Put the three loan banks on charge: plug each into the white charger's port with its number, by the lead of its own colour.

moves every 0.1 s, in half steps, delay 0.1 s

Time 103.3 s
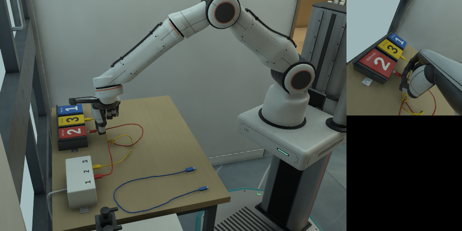C531 R441686518497600500472500596000t524558656i527574657m509565589r485561579l468559572e540563503

R500498503
hold
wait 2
R503494497500502500500
R502490494500502503500
hold
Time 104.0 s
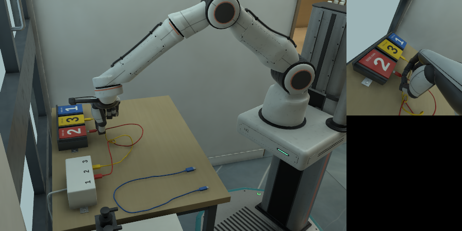C531 R440686518498600500472500596000t524558656i527574657m509565589r485561579l468559572e540563503

R503496500500500500500
hold
hold
R497500500
R493502499
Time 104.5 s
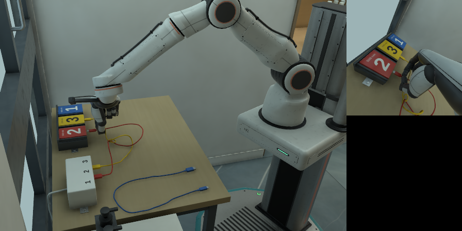C531 R440685518497600500473499596000t524557656i527574657m509565589r485561579l468559572e540562503

R491502498
R490498497
Rt502511494
Rt502513493i502488493
Rt502515491i502486491
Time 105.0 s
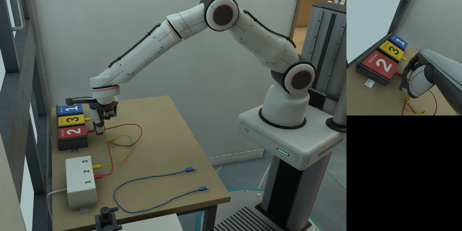C531 R439686518497600500473499596000t524558656i527574657m509565589r485561579l468559572e539564502

Rt503517490i503484490
Rt503519489i502482489
Rt504521487i502481487
hold
hold
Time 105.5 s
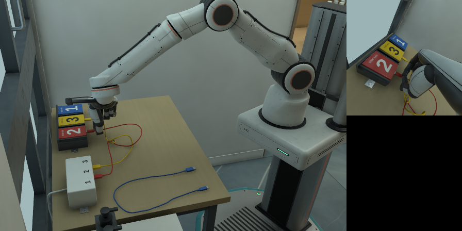C531 R438686517497600500473499596000t522558656i526574657m509565589r485561579l468559572e539564502

R493498496
R487498497
R488496495
hold
hold
hold
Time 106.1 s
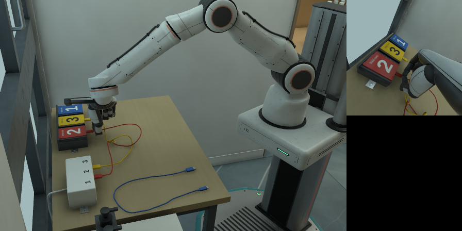C531 R437686517497600500473500596000t522558656i526574657m509565589r485561579l468559572e538565502

R498494499t505520488i504481488r500500501
R501494498t504514491i503488491m500500503r500499502l501499502
Rt503501497i501500497m500498509r500497508l501497507
R501492498t501492500i498509499m499499511r500498509l501498508
R506476500t501490500i496510500m499500509r500498506l501499505
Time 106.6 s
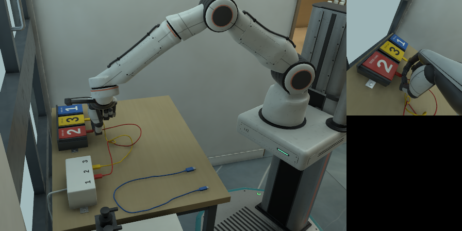C531 R438686517497600500473500596000t524558655i529575656m509564593r485560582l469558575e538565502

R518460500501500498500t500491500i497509501m500499508r500500503l501500502
R539450488498490490500t500497500i499503501m500500503r500500503l500500502
R553452471493476484500m500500502r500500503l500500502
R558468463491460477500m500499502r500500503l500500502
R557488457488446471500m500499502l501500502
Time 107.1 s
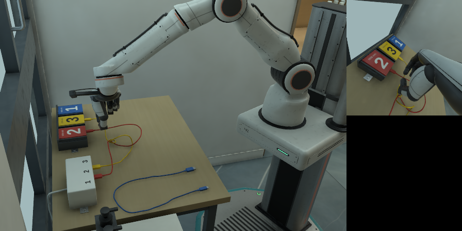C531 R445676514503600498465503594004t524548655i525585657m509563604r486558591l469556582e545556503

R554498454485438471500r500499502
R554500454484436473500l501499501
R556498456484436476500l501499501
R557500454484436479500
R556500453484436481500
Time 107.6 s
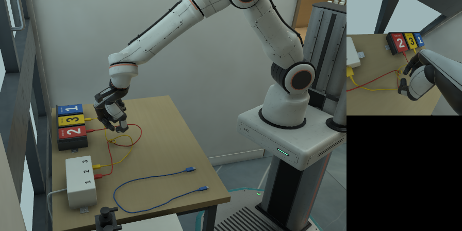C531 R461675502530595496424526559003t524549655i525585657m509562605r486557594l470556584e555547505

R556500453484438481500
R554500454485440484500
R556500453483440486500
R556500453483442486500
R552502455482444487500
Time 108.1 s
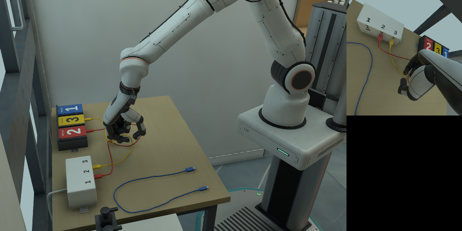C531 R476675489544590507410544504003t524549655i525585657m509562605r486557594l470555584e561543505

R552502455481444489500
R554502454481442489500
R554502454481442489500
R556504453479442488500
R557504451476442488500
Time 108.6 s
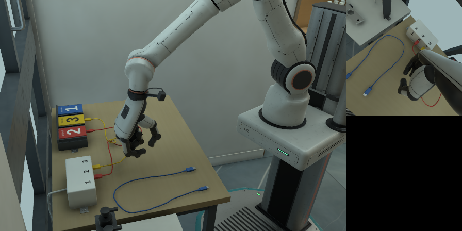C531 R491676478545587520428549451003t524549655i525585657m509562605r486557594l470555584e563542504

R558504450473440488500
R558502450472438490500
R558502450472438490500
R561506450469438490500
R560510451469438490500
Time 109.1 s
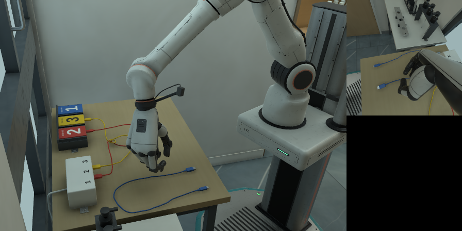C531 R505677464539589526474537411003t524549655i525585657m509562605r486557594l470555584e561543501

R557514454470440493500
R553522456470444493500
R548528462472452492500
R541534470478462492500
R532534477487476494500
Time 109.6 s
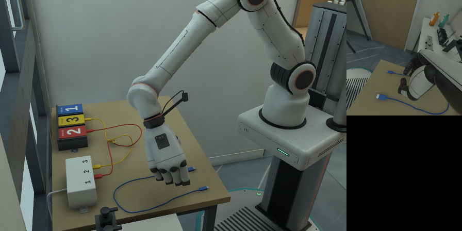C531 R519682451530593521528512405003t524549655i525585657m509562605r486557594l470555584e556548495

R523530483493486496500
R513516490
R507504498
hold
R502498501498500499500
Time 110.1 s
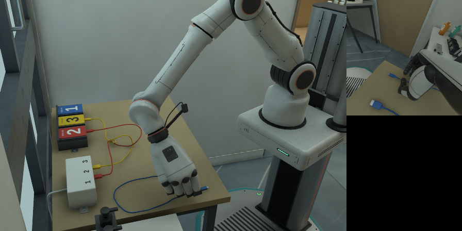C531 R524688447530594518540505409003t524549655i525585657m509562605r486557594l470555584e552553491

hold
hold
R514510509
R524520515
R524524512500502500500
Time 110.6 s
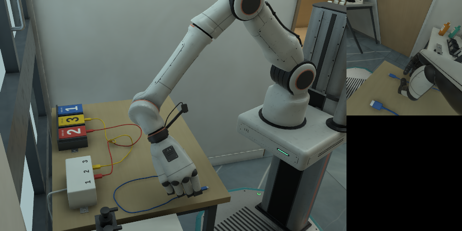C531 R525689448531593518540504408003t524549655i525585657m509562605r486557594l470555584e552553492

R515522507
R509520505
R505518504
R503510503
hold
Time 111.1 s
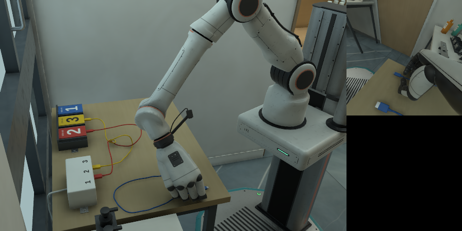C531 R529695449531593518539504408003t524549655i525585656m509562605r486557594l470555584e551554491

hold
Rt500505500i500496501
hold
Ri501495500
Rt500503500i501495500
Ri500495500
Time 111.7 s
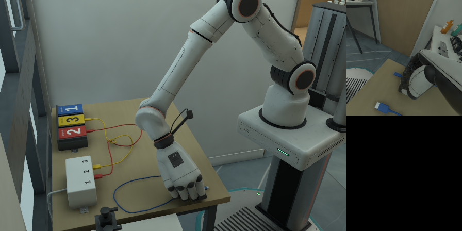C531 R529695449531594517539504408000t525553655i526581656m509562605r486557594l470555584e551554491

Rt500503500i500496500
Rt499503500i500496500
Rt499503500
Rt500499500i500501500
Rt500506497i501494497m500500498r500500498l500500499
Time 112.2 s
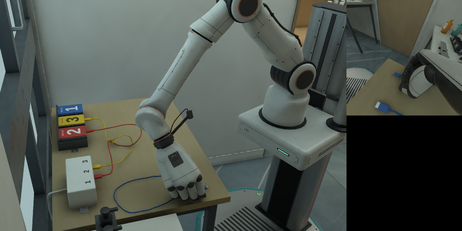C531 R529695450531593517539504408000t525557654i526575656m509562605r486557594l470555584e550554491

Rt502513493i503487493m500499495r500500496l501500496
Rt502518491i503482490r500500496
Rt502518490m500500495r500500496l501501496
Rm500500495r500500496l501501496
Rt503518490r500501496
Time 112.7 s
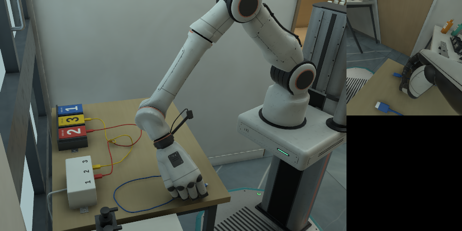C531 R529695450531593517539504408000t524557654i529575657m509561600r486557589l470556580e550554491

Ri502482488m500500496r500501496l500501497
Rm500500496r500501496l500501497
R497494500
R493476499499502502500m500501496r500501497l500501497
R485450496500508503500t504516491i503483489r500501497
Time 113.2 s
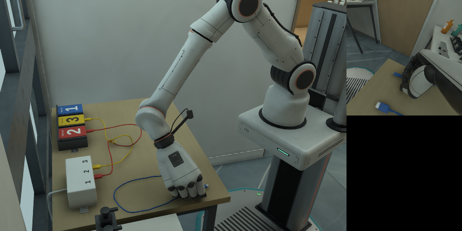C531 R529695450531594518539504408000t523558654i527575657m509561593r486558583l470557575e551554491

R474426491503518503500t503512494i502487493m500501497l500501498
R458416485509528502500t503509496i502490495m500502498r499502498l500501498
R439416480514538502500t503511495i502489494l500501499
R427420475516546503500t504514493i503487492r499502499
R420424474513546506500t504516492i503485490
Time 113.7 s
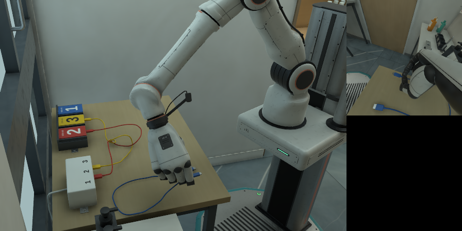C531 R519676446532593516519510402000t523557654i527575657m509564589r486560579l469559572e559546495

R420428474510546506500t504517491i503483489
R418428473509548508500t503519490i501481487r500501500
R419428476509548508500
R421428475506546508500
R417426477505546510500t505519489i504480487
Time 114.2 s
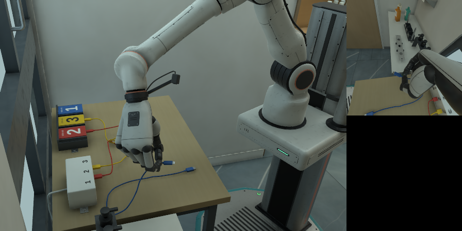C531 R497657438535593512475521406000t523558654i527575658m509564589r486561579l469560572e563543497

R418430486504546511500
R414436503502548513500
R413446526504548511500
R416460552505548510500
R425478576509548508500
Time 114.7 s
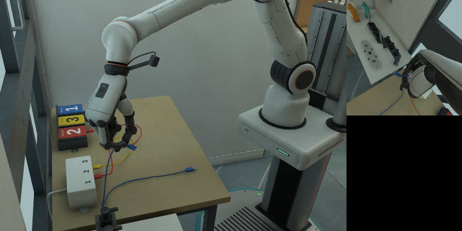C531 R474639436531595500435522428000t522559654i526575658m509564589r486561579l469560572e564542498

R440496593509550505500
R450506599510548503500
R456512604512546502500
R458514606512548502500
R460518605510548503500
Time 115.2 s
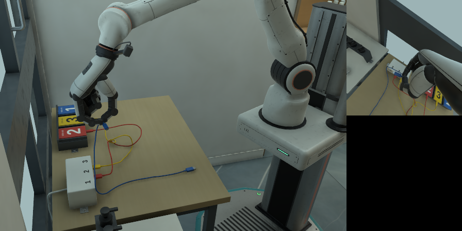C531 R456637460528596494409524466000t522559654i526575658m509564589r486561579l469560572e564541504

R462518607510546503500
R466522608512546502500
R472526607512548502500
R479532605509546502500
R483534609509548502500
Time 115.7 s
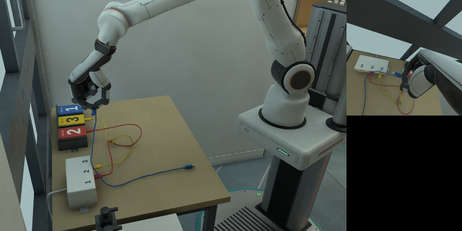C531 R446643488523597488404525512000t522559654i526575658m509564589r486561579l469560572e561542509

R492538609508548499500
R498544608508548499500
R501546603508546499500
R504546603508548499500
R506548605508548499500
